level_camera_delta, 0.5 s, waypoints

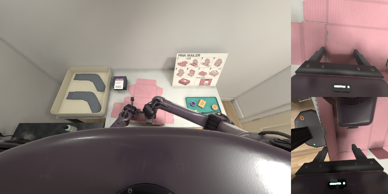R 26 785 215, 0 100 5, 11 -5 99, 80. L -92 839 283, 3 97 25, 99 0 -11, 96. Base. Head 0 63. Camera 856, 0 89 45, 100 0 0

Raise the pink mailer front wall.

R500513502496499500439 L498514494498501502499 B500500500 E501500
